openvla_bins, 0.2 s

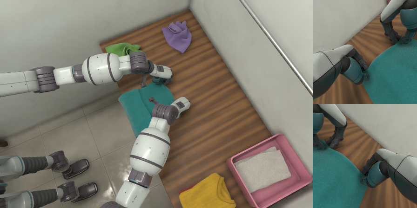R 116 36 1180, 0 33 94, 81 -55 19, 11, tips 21 39 154, 29 70 155, 6 70 155. L 34 -121 1235, 0 33 94, -98 21 -8, 15, tips 21 -37 153, 29 -74 155, 6 -72 155. Base. Camera 1148, 0 -33 -94

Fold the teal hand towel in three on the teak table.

127 129 128 128 128 128 0 128 131 127 128 125 127 128 125 127 126 128 128 128 128 128 14 128 127 128 128 131 128 128 131 128 128 128 128
